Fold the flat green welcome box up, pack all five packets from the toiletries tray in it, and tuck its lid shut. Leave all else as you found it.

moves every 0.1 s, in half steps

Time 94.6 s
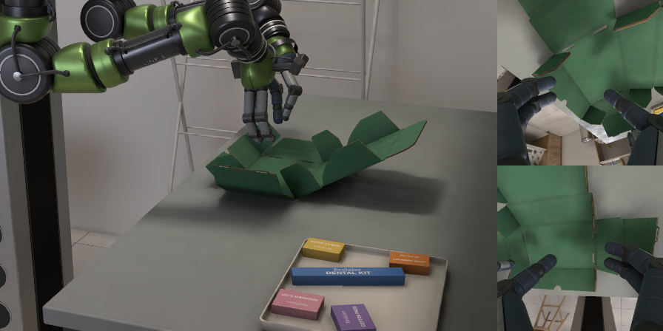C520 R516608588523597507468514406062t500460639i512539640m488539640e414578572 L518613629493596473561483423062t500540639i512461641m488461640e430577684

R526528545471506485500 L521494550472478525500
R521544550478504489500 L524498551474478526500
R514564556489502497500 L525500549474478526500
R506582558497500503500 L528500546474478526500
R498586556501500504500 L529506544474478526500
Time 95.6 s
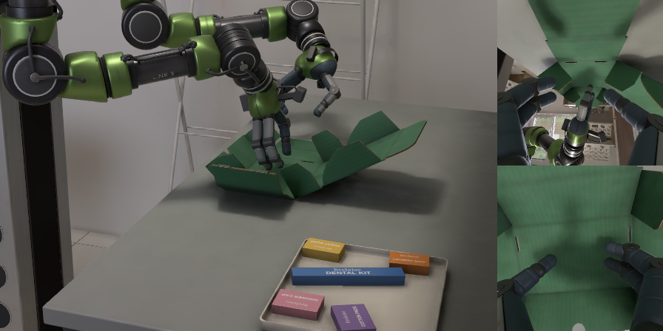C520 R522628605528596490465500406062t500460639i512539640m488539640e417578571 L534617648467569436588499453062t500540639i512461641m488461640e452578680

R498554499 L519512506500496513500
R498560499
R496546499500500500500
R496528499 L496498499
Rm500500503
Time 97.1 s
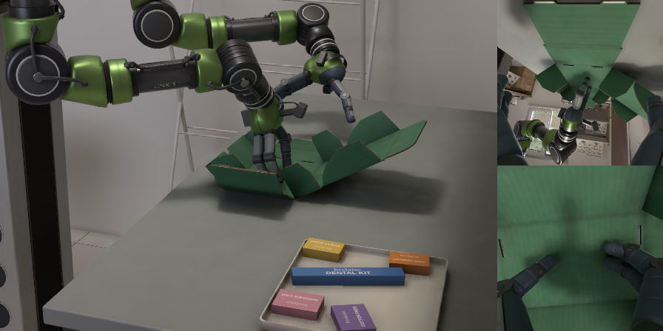C520 R522635605527596488465498406062t500460639i512539640m488539639e418578571 L537619649464567435589503454126t500599630i512404633m488404633e456578681

Rm500501506 Lm500492494
Rt500499500m500501506 Li500495497m500495497
L501506496
Rm500502506 L502532480
L504562459499502502500
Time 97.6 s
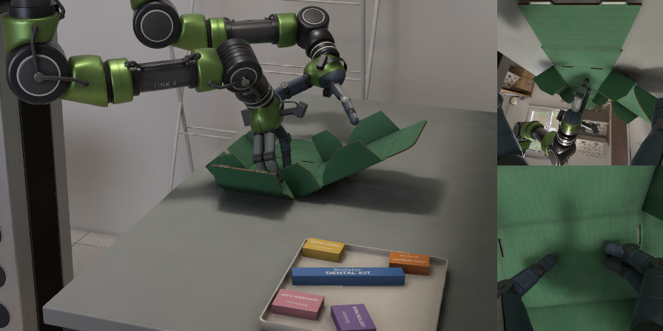C520 R522635605527596488465498406063t500459639i512539640m488539640e419578571 L537620648464567435589503454126t500603627i512397628m488397628e456578680

Rt500501500 L504580445499504502500
L501582440500504500500
L495562440502504501500
Rm500502505 L486538444502504501500
L475516457
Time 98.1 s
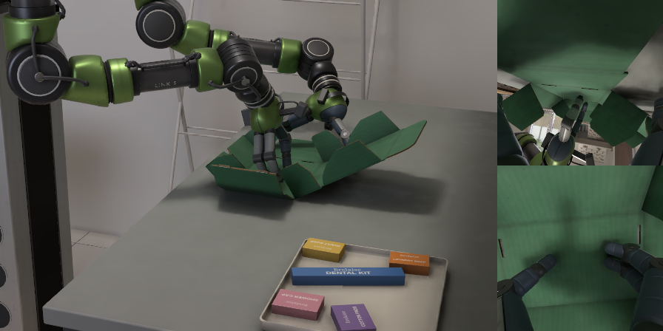C520 R522635605526596487465497406062t500460639i512539640m488539640e419578571 L536635635461567437587505451126t500603627i512397629m488397629e459577679

Rm500503505 L464506475501502498500
L456498493497498495500
L451496504496496493500
L451496502494488492500
L458498494496482493500
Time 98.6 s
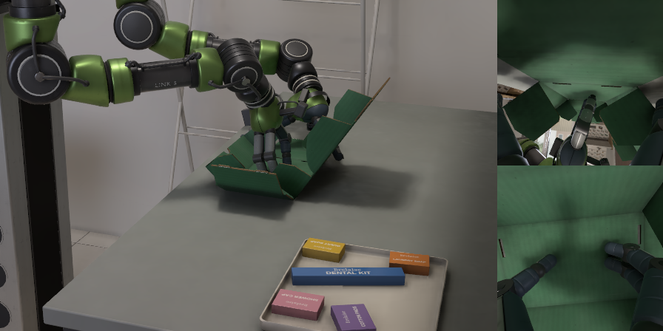C520 R522635605526596487465497406062t500460639i512539640m488539640e419578571 L527635633465567435589501454126t500604626i512397629m488397629e447578679

L475500486496480493500
L491500481497482495500
L500500485
Lt500498501
L500500492m500503503
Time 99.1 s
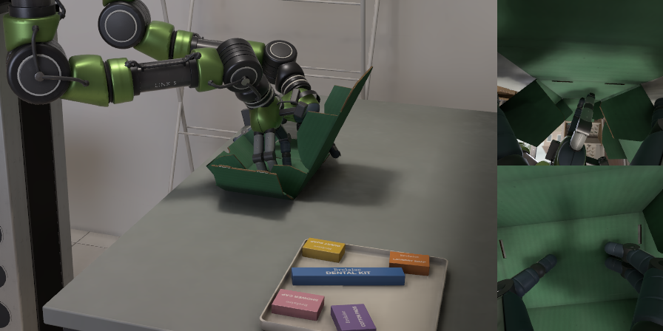C520 R522635605526596487465497406062t500460639i512539640m488540640e419578571 L525635631475567430593497464126t500602628i512397629m488395626e439578679

Lm500504503
Rt500499500 Lt500501499m500505504
Lt500502498
Lm500504503
Rm500501505 L498500493500500500500t500499500i500509505m500511506
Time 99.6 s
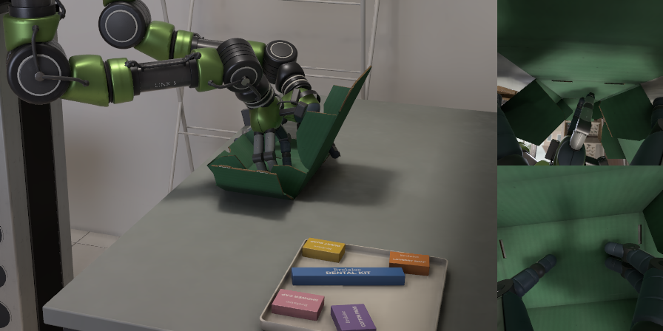C520 R522635605526596487465497406063t500460639i512539640m488540640e419578571 L525635631475567430593497464126t500601628i512398629m488398628e439578679

L500496494498498501500i500514508m500514509
L500494492496498501500m500502501
L502494492496498501500i500511507m500495497
L502492492496498501500i500512508
Rm500500505 L504490495496498501500i500511507
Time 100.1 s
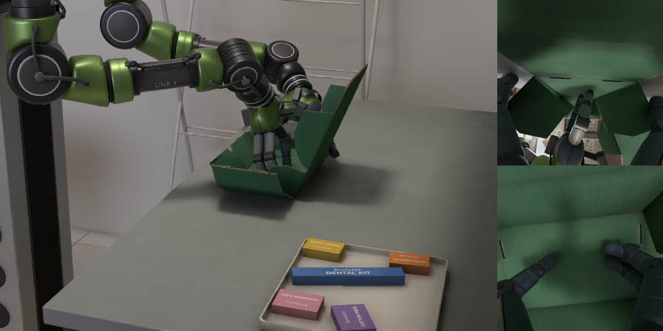C520 R522635605526596487465497406063t500460639i512539640m488540640e419578571 L526634631475564427594497465126t500598630i512417641m488400630e440578679

L503488497495498503500t500503498i500511507
L505486497495498503500i500510505
L505488497495500503500t500492506i500502501m500505504
L505488497493500502500t500480512i500508502m500511508
L505488497t500471515i500516504m500517511
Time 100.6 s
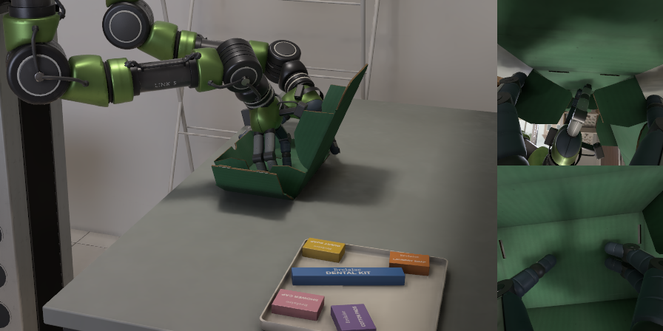C520 R522635605526596487465497406063t500460639i512539640m488540640e419578571 L527631631474560424594498466126t500592634i512424645m488405634e441578679

L505488497495498503500t500476512i500519505
L503490497495500503500t500475510i500526507m500516507
L503490497494500505500t500478509i500529507m500520507
Rm500500505 L504490495t500472511i500536502m500527510
L504492495497502503500t500475508i500531500m500523509
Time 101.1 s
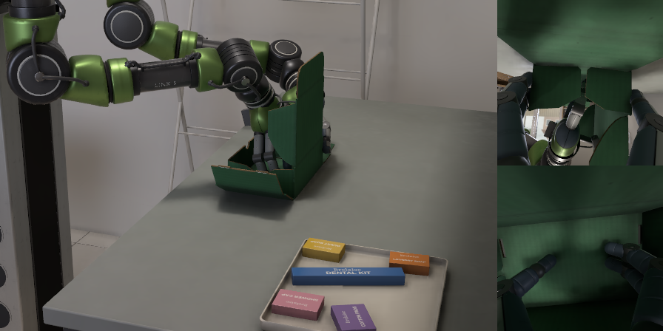C520 R522635605526596487465497406063t500460639i512539640m488540640e419578571 L528630632475557422595497467126t500576644i512434648m488433647e442578679

Lt500483506i500525500m500509505
L499496496499502502500t500488504i500520501m500502502
Lt500490504i500518502m500499501
Rm500499505 Lt500491504i500516502m500499500
Rm500499504 Lt500492503i500513501m500498499
L500498494t500492503i500512501m500498499
Rm500498504 L500498492t500493503i500511501m500497499
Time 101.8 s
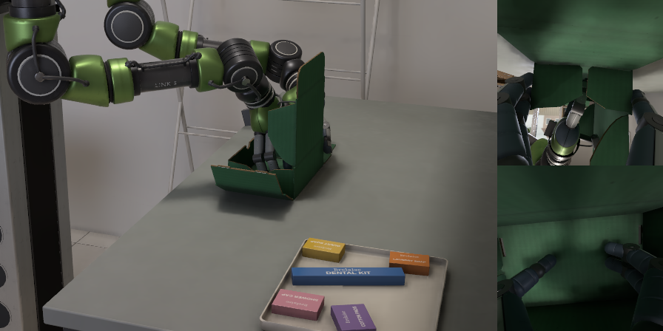C520 R522635605526596487465497406063t500460639i512539640m488540640e419578571 L528630631474556421595498468126t500578643i512434645m488430648e442578679

L499500489i500510502
L497500489m500498499
L497502489t500493503i500510502
L497502489t500492503i500513502m500501500
Lt500487505i500521503m500510504
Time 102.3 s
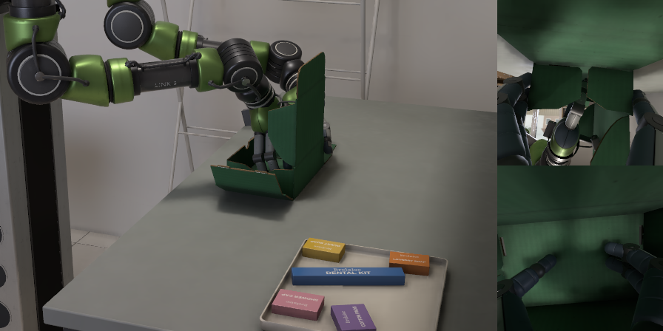C520 R522635605527596487465497406063t500460639i512539640m488541640e419578571 L528630631474556421595498468126t500579643i512433645m488427647e442578679

Rm500497505 Lt500478507i500531503m500521506
Rm500496504 Lt500477507i500528503
Rt500500499 Lt500483505i500522502m500508502
Lt500486505i500518503m500502501
R492510500506500495500t500508491i500492491m500490493 Lt500489504i500515502m500498499
R487474502505500489500t500507497i500497499m500495500 Lt500490504i500513502m500497499
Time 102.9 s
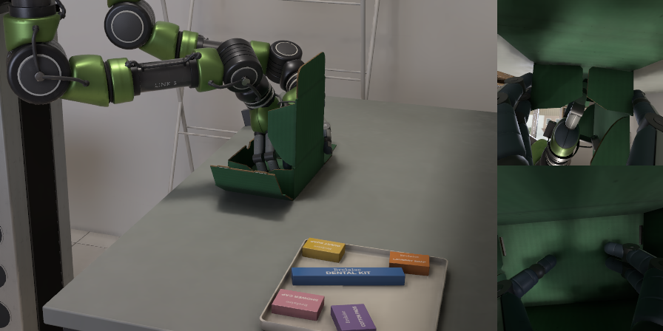C520 R522635605527595487465497406060t500462637i512537638m488540639e418578571 L528630631474556421594498467126t500578643i512434645m488432649e442578679

R488436505501500482500t500512497i500492498m500488497 Lt500491504i500512502m500497499
R499402504497500474500t500517494i500487497m500486495 Lt500492503i500511502
R509398505491500468500t500518491i500484493m500484493 Lt500493503m500498499
R524402503488502463500t500496497i500502495m500502495 Li500511502
R540410499486502462500t500492500i500504497m500503497 Li500510502m500498499
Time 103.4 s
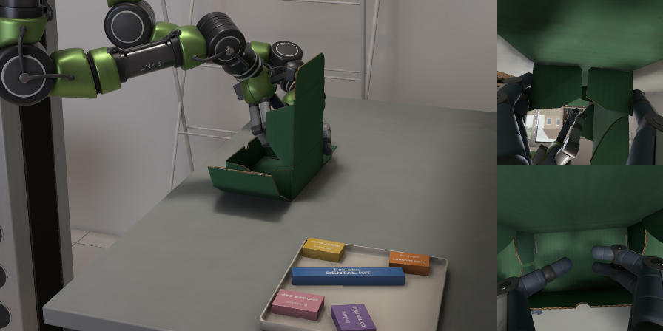C520 R523617606544588484465500406024t500481628i512522631m488522632e412578568 L527630630474556422594498467126t500578643i512434645m488428647e442578679

R557420492490500470500i500504500m500504499 Lt500493503
R568434483494500486500t500496501i500501500m500502500
R576452475501500502500i500501500 Li500510502
R579470472507500519500t500499500
R580488470512500531500 Lt500493503
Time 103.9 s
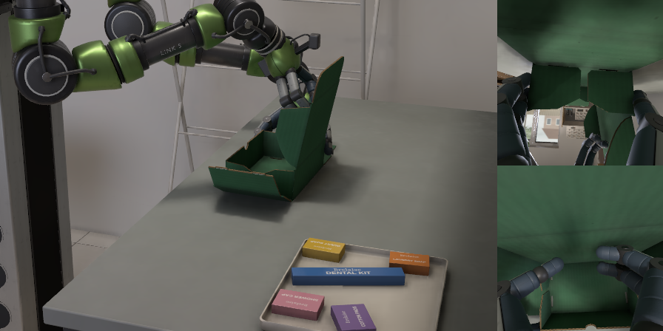C520 R538604602551584481465500406039t500471630i512527630m488528631e423578572 L528630630474556421594498467126t500580642i512431644m488426646e442578679

R578504471513500539500 Lt500488505i500519504m500505502
R573524472517500543500 Lt500480507i500529504m500514505
R569542473517500543500i500501501 Lt500469509i500538503m500524506
R562562473517500543500i500502501 Lt500465509i500540502m500525506
R553576476517500543500 Lm500518504
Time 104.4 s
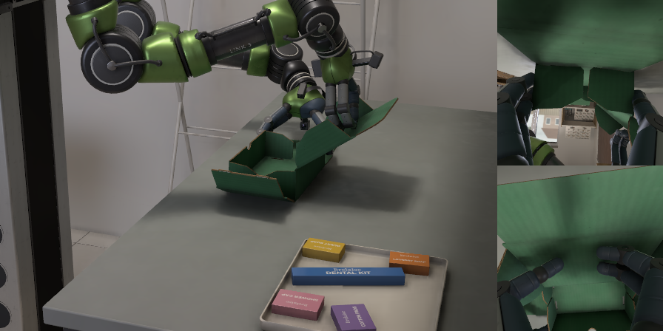C520 R554610596522597492465500406040t500471629i512527630m488528631e451573575 L528630630474556421594499467126t500578642i512436646m488435649e442578679

R541588481517500543500 Lt500475508i500527502m500509503
R527594487515500540500 Lt500482506i500522502m500504501
R510598495514500536500 Lt500486505i500518502m500500501
R496566501i500499500 Lt500488505i500515502m500498500
R479496506501500498500 Lt500489504i500513502m500497499
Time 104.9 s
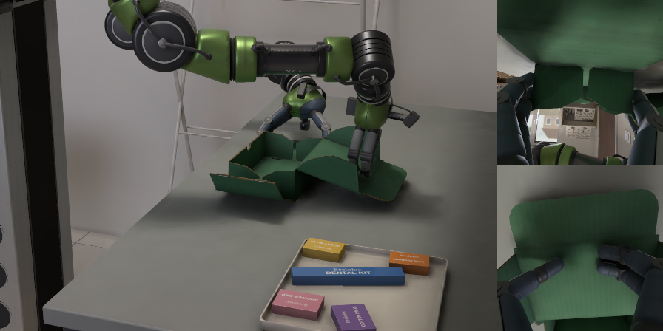C520 R560630594493600502465500406040t500471629i512529631m488528630e471564573 L528630630474556421594498467126t500579642i512435645m488432649e442578679

R467434511493500481500 Lt500490504i500512502m500498499
R449408516491500474500 Lt500491504i500511502m500498499
R435410522492500479500 Lt500492504i500511502m500498499
R421424528494500486500 Li500510502m500498499
R412440522497500491500 Lt500493503m500498499
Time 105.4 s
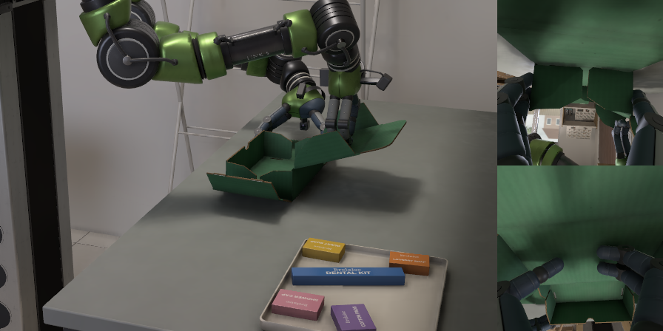C520 R549614598508600497465500406040t500471629i512528631m488528631e454572575 L527630630474556421594498467126t500579643i512434645m488429647e442578679

R406458499500500492500 Lt500489504i500516503m500503501
R404476471504498493500 Lt500482506i500526503m500512504
R405490447507498492500 Lt500474507i500531503m500519505
R408500431507498490500 Lt500481506i500526503m500511503
R410506425507498490500 Lt500486505i500521503m500503501
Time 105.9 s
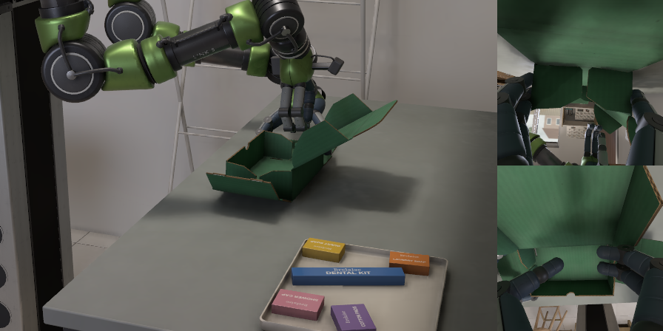C520 R529609591515599500466506406040t500471629i512528631m488528631e431578572 L528630630473556421594498467126t500577643i512435645m488433649e442578679

R415508420509498490500 Lt500488504i500518502m500499500
R422508412509498490500 Lt500490504i500515503m500498500
R429508402511498491500 Lt500491503i500513502
R436510393514498489500 Lt500492503i500512502m500499499
R443514389514498489500 Li500511502m500499499
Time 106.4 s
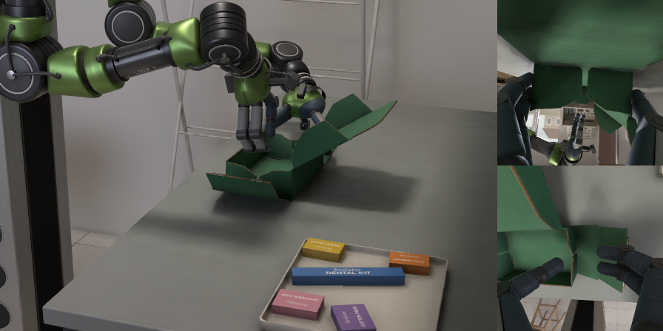C520 R512611571523597509468517407040t500471629i512528631m488528631e413578574 L528630630473556422594498467126t500578643i512434645m488430648e442578679

R450524387514496489500 Lt500493503m500498499
R460540390509496490500 Li500510502
R472560398507498490500
R483562418504498493500 Lt500494503m500499500
R490542451
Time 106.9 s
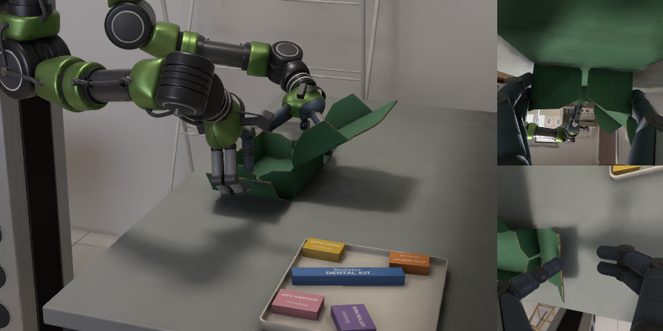C520 R505618550531593518472527408040t500471629i512528631m488528631e416578576 L528630630473556422594498467126t500578643i512433645m488428647e442578679

R496516480498500499500 Li500510502m500499500
Lt500492503i500512502m500501500
Lt500487505i500521503m500508503
Lt500478506i500530502m500516504
Lt500473507i500531502m500520505
